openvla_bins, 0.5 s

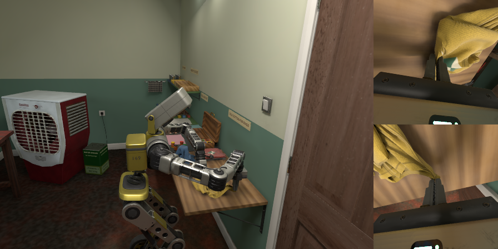R 283 373 1327, -3 95 30, 98 -2 18, 2. L 102 353 1487, 7 99 -12, 20 -13 -97, 5. Base. Camera 1570, 3 -95 -31

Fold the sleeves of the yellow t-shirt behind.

131 125 133 129 122 127 0 128 128 128 128 128 128 0 128 128 128
